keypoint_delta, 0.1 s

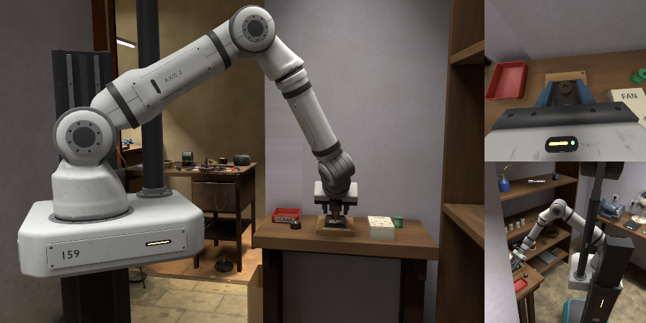R 263 275 1100, 18 64 75, 97 0 -24, 44. Base. Camera 323, 0 12 99, 100 1 0

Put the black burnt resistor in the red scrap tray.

R499504502541499491463498510 B500500500
